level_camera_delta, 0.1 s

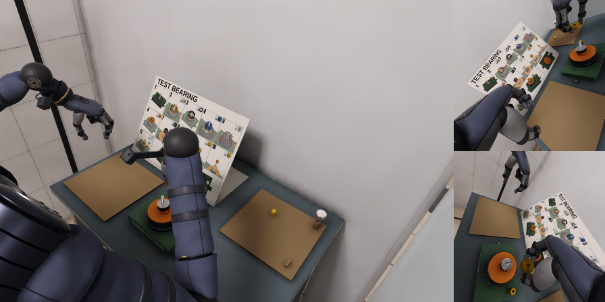R -110 557 570, 1 100 0, -28 1 96, 24, tips 15 27 124, 24 65 125, 6 66 125, -10 43 56, -22 42 51. L -370 556 760, 0 100 0, -94 0 -34, 43, tips 15 -18 124, 24 -76 125, 7 -75 125, -10 -40 66, -21 -39 59. Base. Camera 1568, 4 62 79, 100 -6 0

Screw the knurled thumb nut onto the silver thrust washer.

R477501503501485501485t502516496i498491497m500493497r500500500l500500500 L500500500500500500499t500500500i500501500m500500500r500500499l500500500 B500500500
